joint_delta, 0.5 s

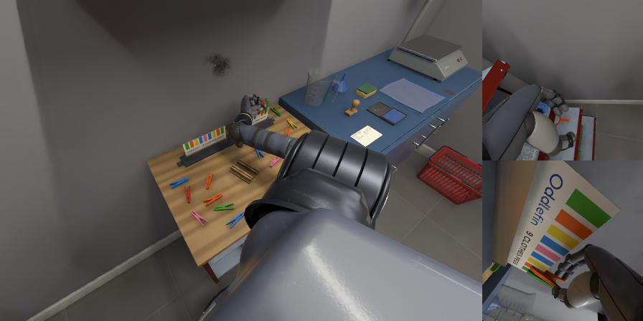R joints -2 48 -4 79 -45 -72 18, 398 -731 134, -40 -91 -6, 91 -40 6, 13, tips 16 32 125, 24 60 125, 6 61 125, -10 43 56, -22 42 51. L joints 53 67 -55 111 49 -71 53, 551 350 211, 0 0 -100, -98 -19 0, 36, tips 15 -21 124, 24 -72 125, 6 -73 125, -10 -40 66, -21 -39 60. Torso joints 809. Base. Head -58 52. Camera 90 -64 663, 33 -53 -79, -85 -53 0

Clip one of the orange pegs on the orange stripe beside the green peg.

R499501501507502496495507t500496500i500504500m500504500r500500500l500500500 L500501500500500500500499t500501500i500500500m500500500r500500500l500500500 B500500500
